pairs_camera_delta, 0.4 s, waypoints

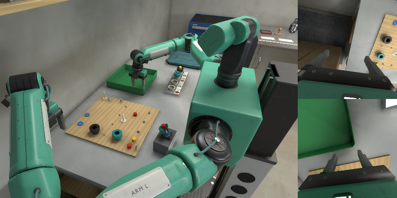R -70 -89 1243, 0 80 60, 91 24 -32, 62. L -335 133 626, -3 80 60, 35 -55 75, 110. Camera 767, 2 -80 -60

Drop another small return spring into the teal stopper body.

R: position x=-109 y=+49 z=-69 rotation rx=+0.0 ry=-0.4 rz=+0.5 | L: position x=+0 y=+1 z=+0
